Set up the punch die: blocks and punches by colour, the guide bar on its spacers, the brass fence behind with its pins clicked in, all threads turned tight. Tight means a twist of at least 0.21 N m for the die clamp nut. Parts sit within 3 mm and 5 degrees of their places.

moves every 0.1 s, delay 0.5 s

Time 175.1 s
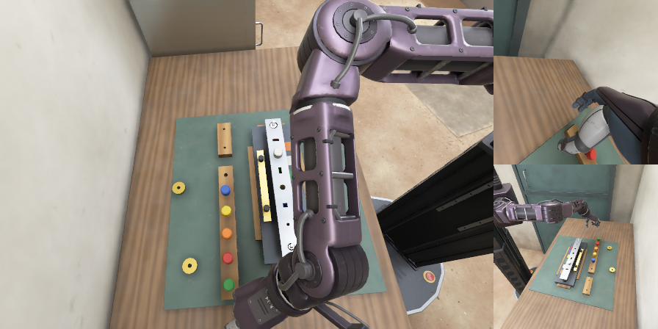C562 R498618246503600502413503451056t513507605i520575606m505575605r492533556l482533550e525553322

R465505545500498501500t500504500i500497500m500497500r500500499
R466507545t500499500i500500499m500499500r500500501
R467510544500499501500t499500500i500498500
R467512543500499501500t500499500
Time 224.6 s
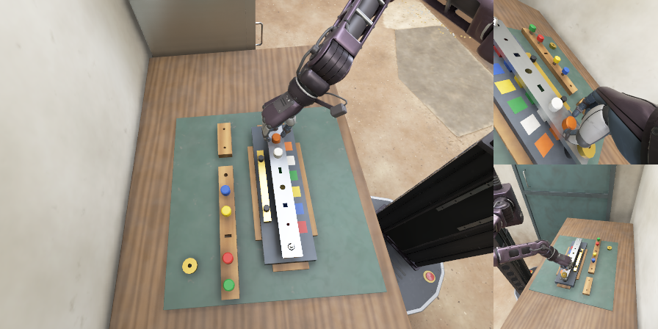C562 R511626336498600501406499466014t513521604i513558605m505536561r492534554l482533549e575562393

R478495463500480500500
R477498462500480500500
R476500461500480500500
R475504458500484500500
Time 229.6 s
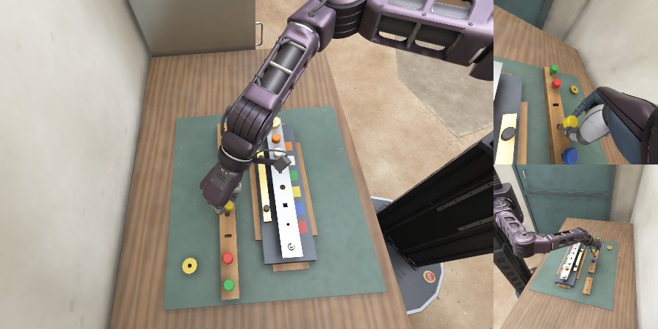C562 R484626294500600500437500422008t513524604i513553605m506537554r492534549l482534545e538565364

R527502509500495499500
R517502505500497499500
R508502502
hold
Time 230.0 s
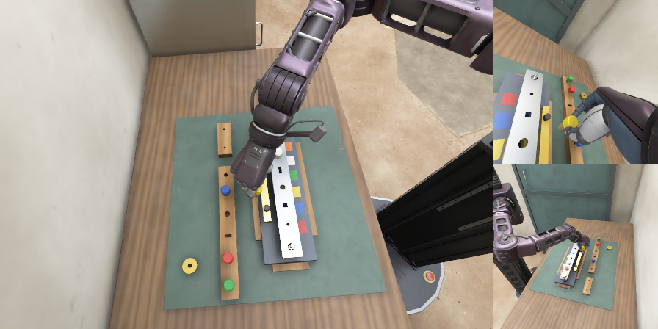C562 R501619301499600501449500414009t513524604i513553605m506538553r492534548l482534544e548563376

hold
hold
hold
hold
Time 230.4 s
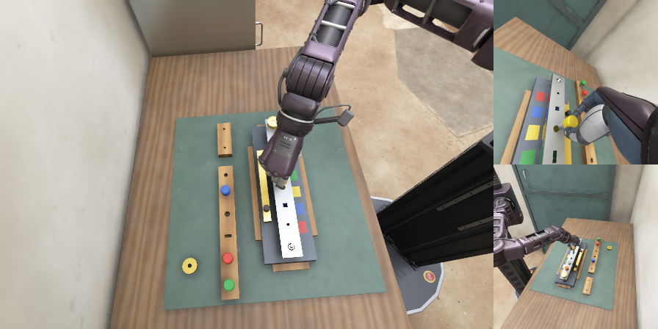C562 R513619305500600500456500410009t513524604i513553605m506538552r492535548l482535544e555562382

hold
R501500499
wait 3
R500502498502500500500
R499503498503500499500
R500504498503500499500
R501504498
R501505499
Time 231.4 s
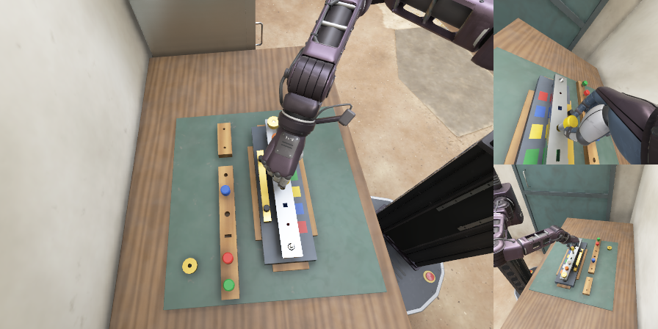C562 R514619305500600500456500410009t513524604i513553605m506538552r492535548l482535544e556562383

R501506500
R501508500
R501509499
R501509499
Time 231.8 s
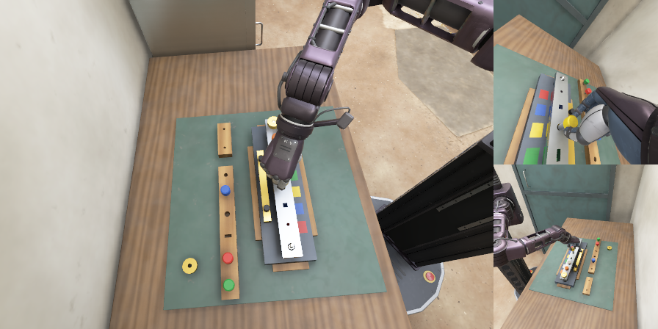C562 R513621305501600504456504410009t513524604i513553605m506538552r492535548l482535544e554563381

R500508499
R500506499
R501505499
R501504499
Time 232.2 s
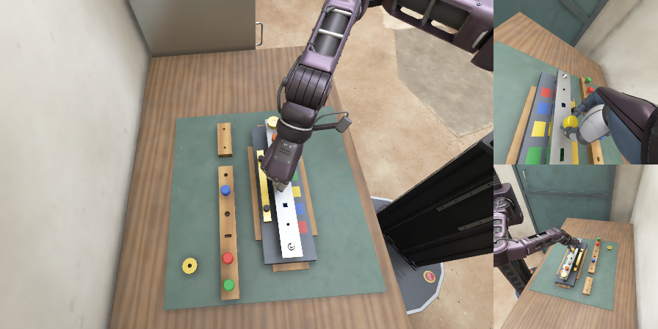C562 R513624305501600504456504410009t513524604i513553605m506538552r492535548l482535544e554563381

R501503499
hold
hold
hold
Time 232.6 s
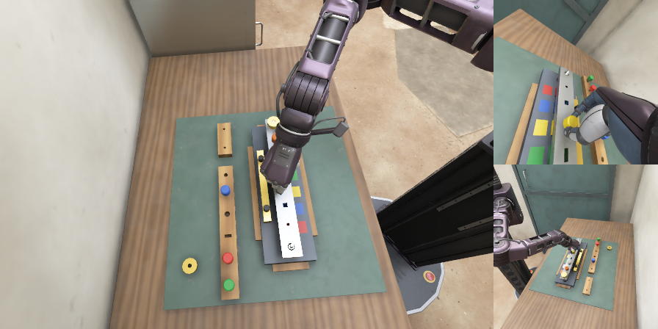C562 R513627305501600504457504410009t513524604i513553605m506538552r492535548l482535544e553563380

Rt501506499i501494499r500501500
Rt500499500i500499500r500500499
Rt500498500i500502500r500499500
Rt500497500i500503500r500499500
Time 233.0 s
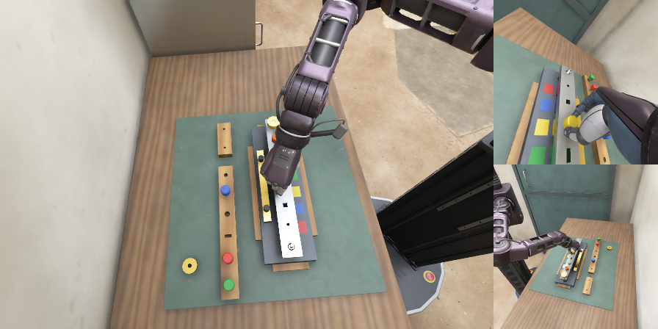C562 R513628305501600504456504410009t513524604i513553605m506538552r492535548l482535544e553564380

hold
hold
Ri500501500m500499504r500500502l500499502
Rm500500505r500500504l500499505
Rm500500505l500499504
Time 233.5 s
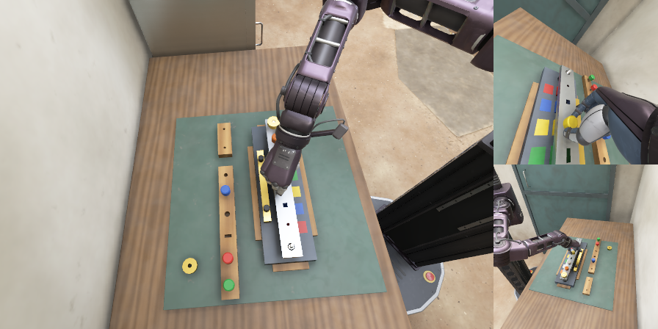C562 R513628305501600504456504410011t513522605i513554606m506538552r492534547l482535544e553564380

Rm500500504
R501498499m500500503r500501503l500500501
R501496499l500500501
R501492499m500500502r500500503l500500501
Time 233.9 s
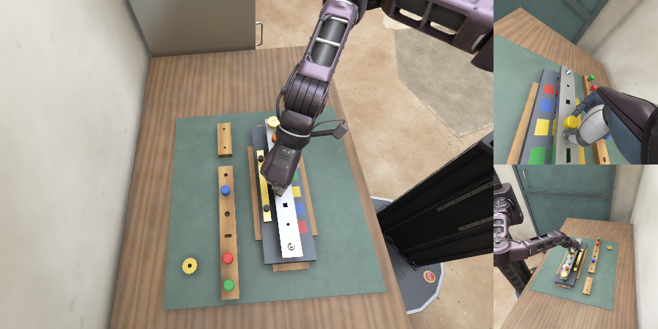C562 R513628305501600504456504410014t513521605i513557606m506537554r492534549l482534545e553564380

R501488499l500500501
R497486499t500499500i500502500
R490488499m500500501l501500501
R480491499499500500500
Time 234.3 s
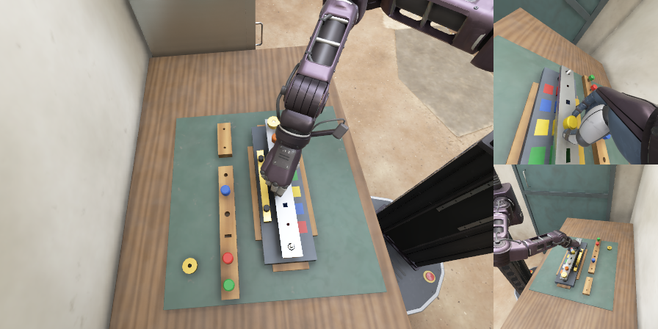C562 R513628305501600504456504410014t513521605i513557606m506537559r492534553l482533548e553564380

R469493499m500500501
R459497499499500500500
R452503499499500501500
R452509499498500501500
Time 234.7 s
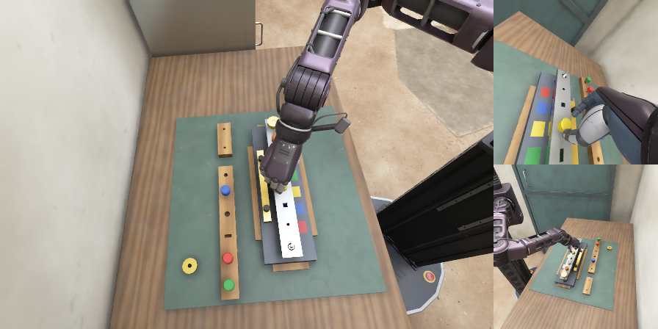C562 R512623305501600504456504410015t513520605i513558606m506537561r492534555l482533549e553563381

R458514499e480502477
R469517499
R481517499500500502500
R492514500
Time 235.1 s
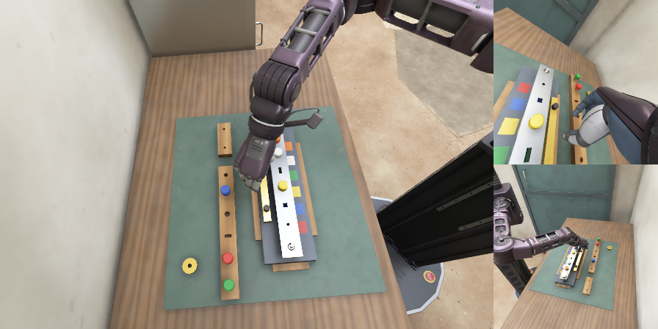C562 R498621305502600502457503410016t513520605i513559606m506537562r492534555l482533550e549563377

hold
R501501500
hold
hold
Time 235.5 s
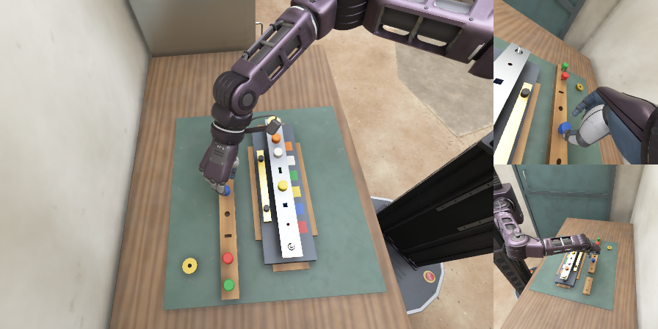C562 R482627306501600500457501410016t513520605i513559606m506537562r492534555l482533550e541565368

hold
hold
hold
R502498500
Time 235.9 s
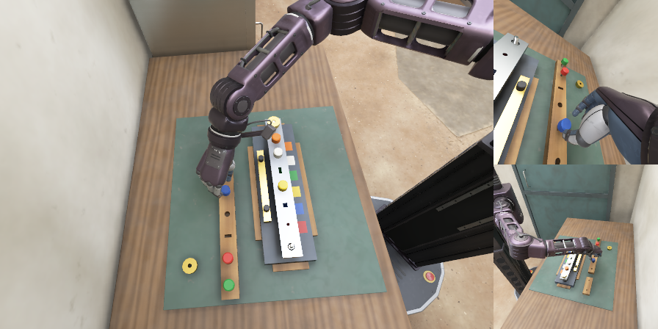C562 R481630306500600500457500410016t513520605i513559606m506537562r492534555l482533550e539566366

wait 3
R500504498500501500500
R500508498
R500513499
R501514499
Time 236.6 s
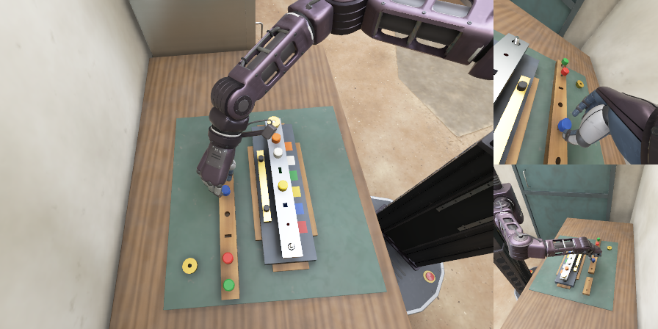C562 R481630306500600500457500410016t513520605i513559606m506537562r492534555l482533550e540566366

R501509499
hold
hold
Rt500505500i500494500
hold
